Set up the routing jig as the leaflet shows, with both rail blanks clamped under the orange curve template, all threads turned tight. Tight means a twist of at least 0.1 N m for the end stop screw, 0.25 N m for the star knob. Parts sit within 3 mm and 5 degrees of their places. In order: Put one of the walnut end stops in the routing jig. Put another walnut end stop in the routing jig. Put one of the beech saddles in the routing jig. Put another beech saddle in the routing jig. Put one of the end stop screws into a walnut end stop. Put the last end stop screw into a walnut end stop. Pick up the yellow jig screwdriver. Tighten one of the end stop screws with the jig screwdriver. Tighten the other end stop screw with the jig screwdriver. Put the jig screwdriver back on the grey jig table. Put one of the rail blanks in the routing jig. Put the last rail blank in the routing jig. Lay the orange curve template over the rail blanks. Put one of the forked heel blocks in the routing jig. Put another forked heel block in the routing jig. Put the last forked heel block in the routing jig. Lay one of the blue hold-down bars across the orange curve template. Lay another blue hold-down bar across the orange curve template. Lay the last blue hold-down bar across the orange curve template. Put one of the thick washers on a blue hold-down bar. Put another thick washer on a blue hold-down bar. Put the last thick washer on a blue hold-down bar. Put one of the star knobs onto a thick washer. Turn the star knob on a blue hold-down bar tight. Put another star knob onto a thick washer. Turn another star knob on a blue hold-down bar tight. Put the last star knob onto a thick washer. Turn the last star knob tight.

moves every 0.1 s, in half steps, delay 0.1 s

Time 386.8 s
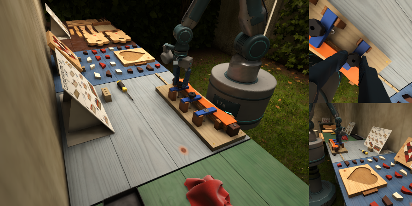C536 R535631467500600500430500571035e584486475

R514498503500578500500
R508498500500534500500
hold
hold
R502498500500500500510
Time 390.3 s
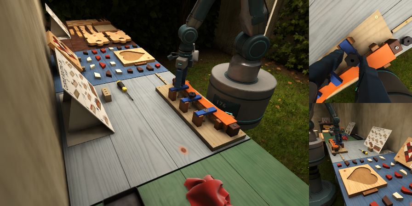C536 R540632468500600499537500593045e587485475

R498496498502478500460
R511498498500546502464
R517498495500596502500
R520498490500622500500
R519498487500628500500
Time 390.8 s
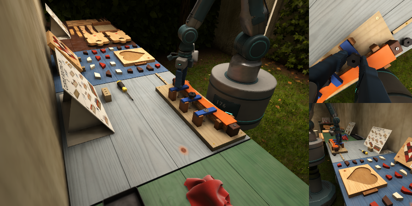C536 R540632467500600500546500589035e587485475

R515498485498630500500
R512498482498630500500
R508498481498628502500
R503498482498628502500
R499498482498630502500
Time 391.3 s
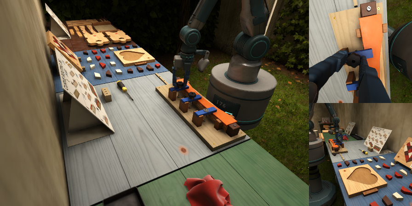C536 R542632463500600501599500488035e588484473

R495498485498630502500
R492498486498628502500
R490498490500628502500
R487498493500630502500
R486498497500630502500
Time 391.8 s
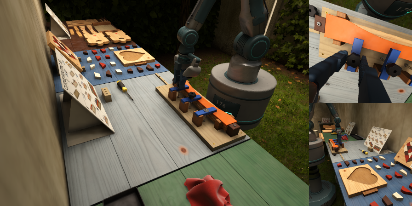C536 R539632459501600500533500406035e586485472

R487498502500630502500
R489498506500630502500
R490498510500630502500
R492498513500630502500
R495498515502630502500
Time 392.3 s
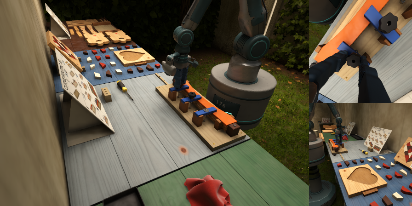C536 R534632461501600500429500429035e583486472

R499498518502630502500
R503498519500630500500
R506498520500630500500
R511498518502628500500
R515498517502628500500
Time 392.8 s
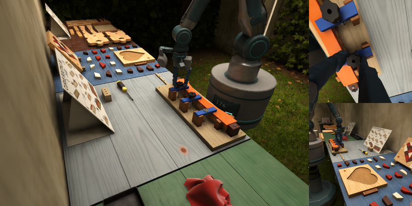C536 R533632465500600499402500522035e583486474

R518498514502630500500
R521498510502622500500
R515498505502580500500
hold
R506498501502506500500
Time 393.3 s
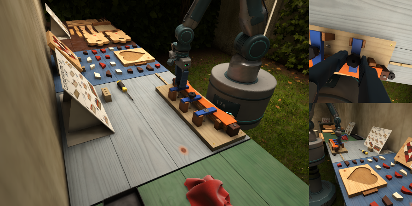C536 R536632468500600500467500594035e584486475

hold
hold
R504498501502500500510
R502498502502492500500
R496498499502450500500
R489498496502404500500
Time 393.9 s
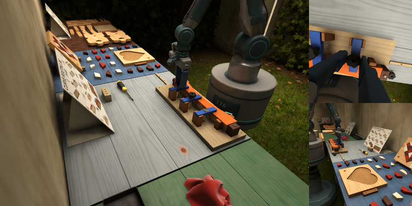C536 R536632468500600500467500594036e584486475

R484498489500378500500
R487498483500372500500
R494498480500372500500
R498496477500372500500
R502496478500374500500
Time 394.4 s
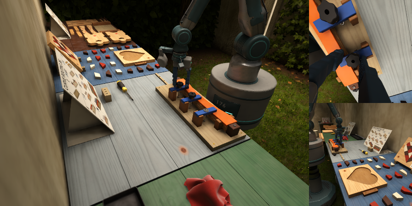C536 R533632464500600500401500514045e582487474

R506498479500374500500
R512498480500374500500
R517498483498372500500
R521496486498372500500
R524498492498372500500
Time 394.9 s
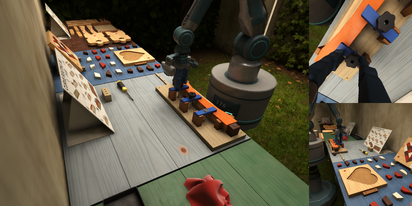C536 R535632459500600500444500417045e583486471

R523498496500374500500
R524498501500374500500
R524498504500372500500
R522498510500372498500
R520498514500372498500
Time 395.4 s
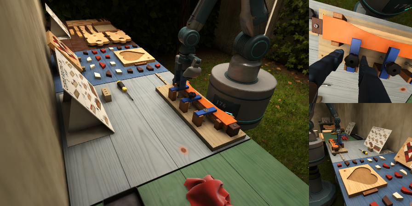C536 R540632459500600500549500413045e586485471

R517498517500374498500
R512498521500374500500
R508496522500372500500
R504496523500372500500
R498498522502372500500
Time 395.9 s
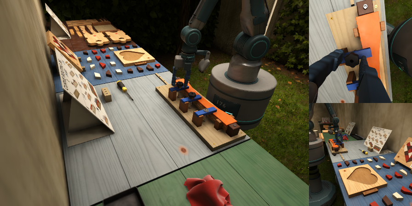C536 R543632464500600500600500505045e588484473

R492498521502372500500
R488498518502372500500
R485498514500374500500
R484498507500382500460
R487498502500422500460
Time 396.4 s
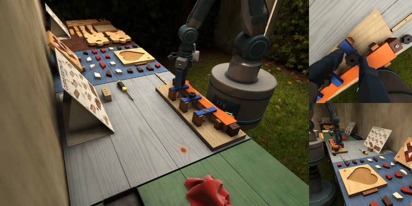C536 R541632468500600500549500587045e587485475

R498498500502476500460
R509498496502544500500
R518498493500594502464
R520498490500622502500
R517498487500628500500
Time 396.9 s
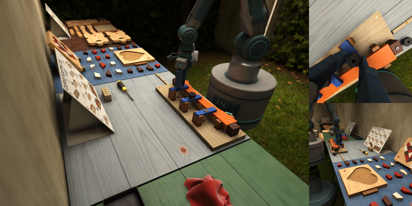C536 R540632467500600500556500583036e586485475

R515498485498630500500
R512498482498630500500
R508498481498628502500
R501498482498628502500
R499498484498628502500
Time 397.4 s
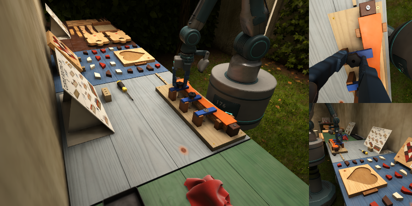C536 R542632463500600501599500486036e588485473

R495498485498628502500
R492498488500628502500
R490498490500628502500
R487498493500628502500
R486498499500630502500
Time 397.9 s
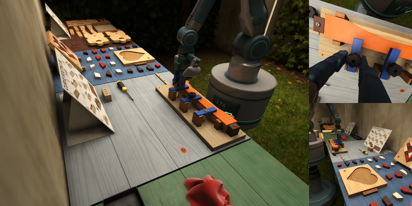C536 R539632459501600500531500405036e586485471

R487498504502630502500
R488498508502628502500
R490498510502628502500
R493498515502630502500
R497498518502630500500
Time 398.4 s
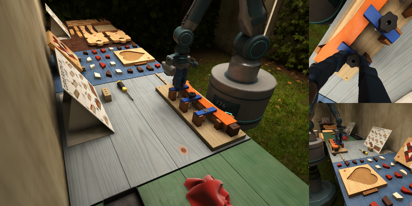C536 R534632461500600500428500430036e583486472

R501498518502628500500
R505498519500628500500
R509498518500628500500
R511498518502628500500
R515498515502628500500
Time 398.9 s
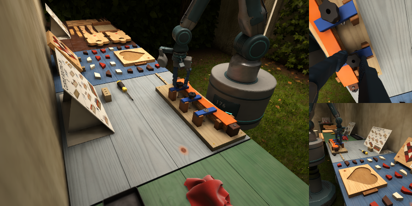C536 R533632465500600499406500534036e582486474

R518498514502628500500
R521498510502620500500
R515498505502580500500
hold
hold
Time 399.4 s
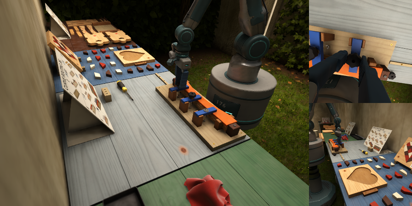C536 R536632468500600500469500595036e584486475

hold
R504498501500500500510
R502498502502492500500
R496498499502450500500
R487498493500404500500
R484498487500376500500
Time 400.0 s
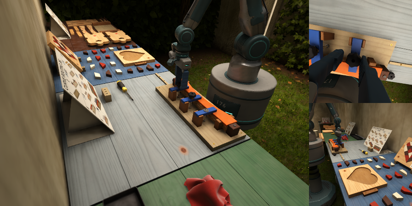C536 R536632468500600500458500591046e584486475

R487498483500372500500
R494496480500372500500
R498496479500372500500
R502498478500372500500
R506498479500372500500
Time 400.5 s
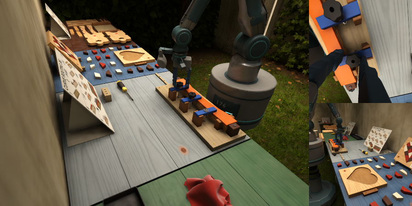C536 R533632464500600500400500504046e582487473

R512498480500372500500
R517496483498372500500
R521496486498372500500
R522498492500374500500
R525498497500374500500
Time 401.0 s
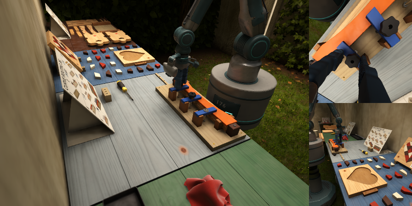C536 R535632459500600500453500412046e584486471

R524498501500372498500
R524498504500372498500
R522498510500372500500
R520498514500372500500
R517498517500372500500
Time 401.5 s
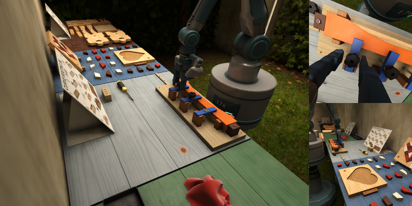C536 R541632459500600500558500419046e587485471

R512498521500372498500
R508498524500372498500
R504498523500372500500
R498498522502372500500
R492496521502372500500
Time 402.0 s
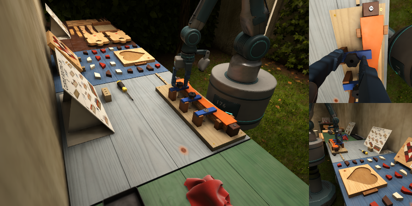C536 R543632464500600499599500517046e588484474

R488498518502372500500
R486498512500374500500
R485498505500382500460
R487498502500422500460
R498498500502474500460
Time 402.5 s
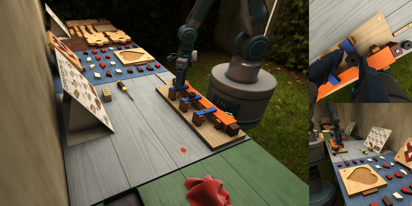C536 R540632468500600500531500595046e586485475

R509498498502538502460
R515498495500586502500
R518498493500610500500
R516498489500614500500
R512498488500616500500
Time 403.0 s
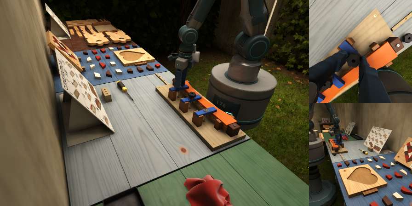C536 R541632467500600500560500580036e587485475

R511498486498616500500
R509498485498614500500
R505498485498614500500
R503498486498614502500
R499498486498616502500
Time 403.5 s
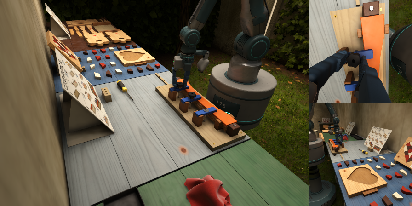C536 R542632463500600501600500493036e587485473

R496498487498616502500
R496498491500610502500
R497498493500586502500
R500498498500558502500
R502498498500542502500
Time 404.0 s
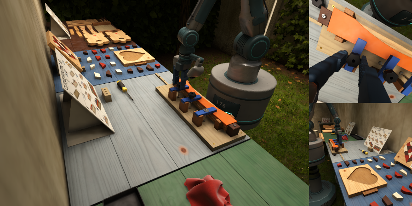C536 R540632460501600500559500419036e586485471

R502498500500540500500
R502498500500540500500
R502498500500538500500
R504498501500532500500
R504498501500526500500
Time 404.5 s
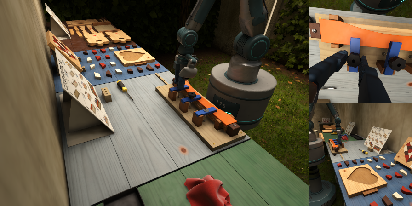C536 R538632459500600500523500403036e585486471

R506498501500522500500
R506498501500520500500
R504498501500496500500
R504498501500490500500
hold
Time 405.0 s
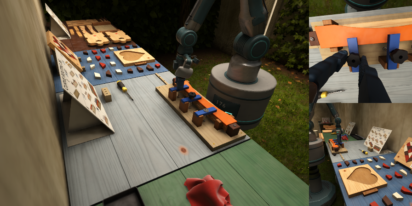C536 R538632459500600500509500400036e585486471

hold
hold
R500496500500540500500
R498494502500574500500
R500494500500564500500
R506494501500530500500
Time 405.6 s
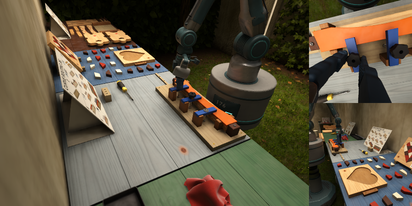C536 R537632459500600500489500401036e584486471

hold
hold
R502494500500528500500
R498494502500552500500
R498494502500544500500
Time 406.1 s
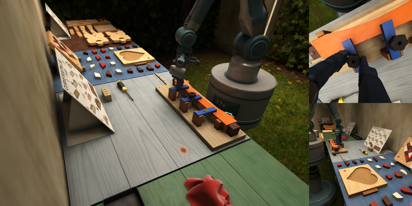C536 R537632459500600500471500404035e584486471

hold
hold
hold
R499494504500530500500
R497494506500552500500
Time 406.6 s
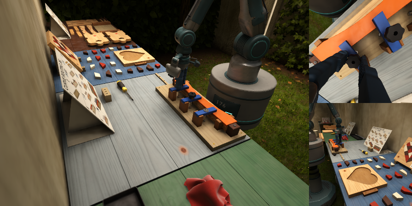C536 R536632460500600500454500411035e584486471

R497494506500544500500
hold
hold
hold
R502494502500504500511
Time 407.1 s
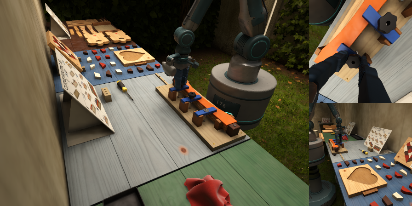C536 R535632460500600500435500424035e583486472

hold
hold
hold
hold
hold
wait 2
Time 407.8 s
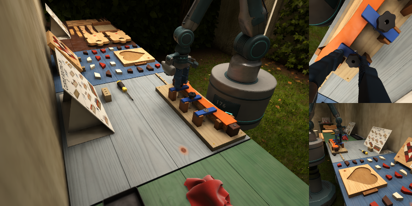C536 R535632460500600500433500425046e583486472

R504476501
R502454498
R503440496
R503448496
R501466504
R503486519
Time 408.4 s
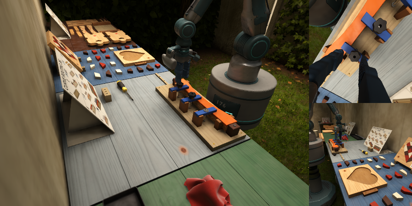C536 R535623460500600500434500425046e592483473

R503498549
R502498578
R500496606
R499498622
R500500630
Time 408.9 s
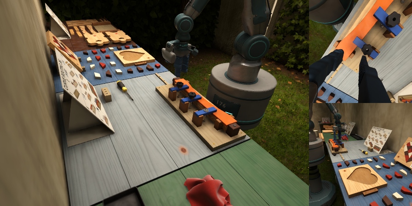C536 R535621474500600499434500425046e594482479

R500506630
R501526624
R501550614
R501578584
R503590551
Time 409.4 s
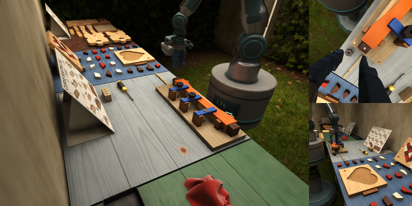C536 R534626505500600498434499425046e588485490

R504582521
R503558507
R504530501
hold
hold
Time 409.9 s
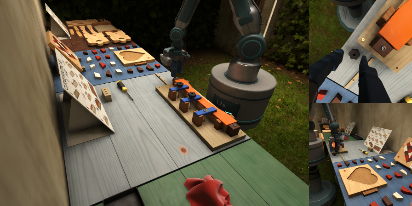C536 R534643511500600500434500425046e573493498

hold
hold
R500514500500498500500
R500532500500496500500
R500542502
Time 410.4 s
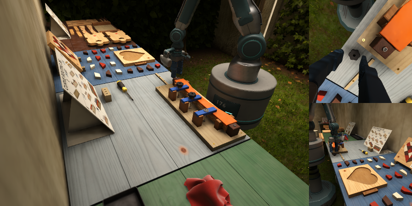C536 R534644512500600500434500425046e572493498

R502538502
R504528503
R506518501
R504508501
R504502501
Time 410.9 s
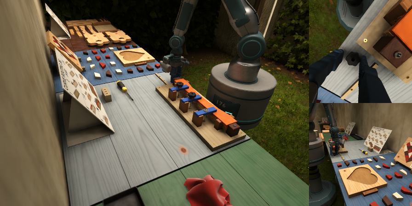C536 R534653512500600500435500424046e564499501

hold
hold
R502498500500500502460
R502498500500500502460
R502498500500500500460
R502496500500500500490
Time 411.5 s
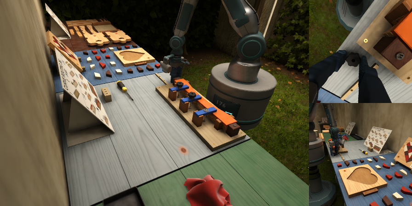C536 R534654512500600500435500424036e564499502

R502498500500500500490
R504498501500500500490
hold
hold
hold
hold
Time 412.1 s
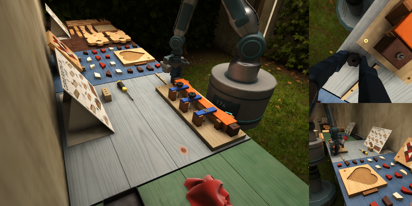C536 R535654512500600500435500424035e564499502

hold
R502472500
R502444498
R502408498500498500500
R505390495500492500500
R508382477500468500500
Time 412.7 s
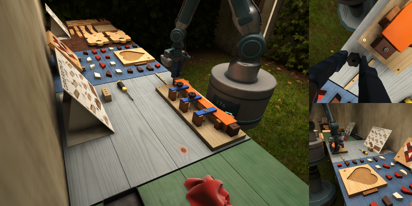C536 R535641512500600500436500423035e572493499

R514390456500442500500
R518418438500420498500
R521448433500408498500
R522474429498404498500
R524486429498402498500
